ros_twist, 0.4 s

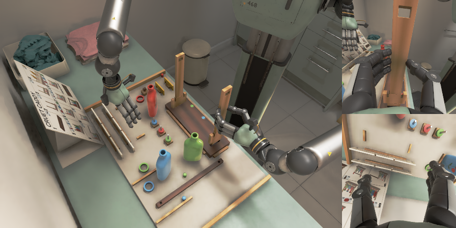R 627 -299 194, 1 0 -100, 0 100 0, 126, tips 0 -75 145, 23 74 147, 0 74 147, -23 74 147. L 447 44 256, -33 -94 -1, -94 33 3, 30, tips 0 24 144, 23 -24 146, 0 -24 146, -23 -25 145. Base. Camera 978 204 949, -48 -36 -80, -59 81 -1

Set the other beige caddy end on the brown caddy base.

right_twist: {linear: {x: 0.000, y: 0.000, z: 0.000}, angular: {x: 0.00, y: 0.00, z: 0.00}}
right_gripper: {position: 0.126}
right_thumb: {thumb_x: 0.000, thumb_y: 0.000, thumb_z: 0.000}
right_index: {index_x: 0.000, index_y: 0.000, index_z: 0.000}
right_middle: {middle_x: 0.000, middle_y: 0.000, middle_z: 0.000}
right_ring: {ring_x: 0.000, ring_y: 0.000, ring_z: 0.000}
left_twist: {linear: {x: -0.001, y: 0.004, z: -0.016}, angular: {x: -0.05, y: 0.00, z: 0.00}}
left_gripper: {position: 0.016}
left_thumb: {thumb_x: 0.000, thumb_y: 0.000, thumb_z: 0.000}
left_index: {index_x: 0.000, index_y: 0.000, index_z: 0.000}
left_middle: {middle_x: 0.000, middle_y: 0.000, middle_z: 0.000}
left_ring: {ring_x: 0.000, ring_y: 0.000, ring_z: 0.000}
cmd_vel: {linear: {x: 0.000, y: 0.000}, angular: {z: 0.000}}
